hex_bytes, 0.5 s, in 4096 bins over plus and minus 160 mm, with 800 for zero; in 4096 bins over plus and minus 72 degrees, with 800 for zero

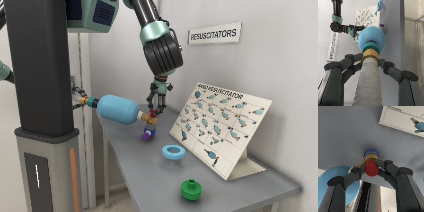R -13 261 900, -16 99 2, 66 12 -74, 18, tips 0 -18 144, 12 17 145, -12 18 146. L -381 243 983, 98 15 -8, -16 98 -9, 31, tips 0 24 144, 12 -25 146, -12 -24 145. Base. Camera 396, 1 25 97, 100 -4 0

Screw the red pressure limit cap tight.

8017FD7A98008007FAB108007288288008C58208008BC818800800800800800800DD9800800800800800800800800800800800800
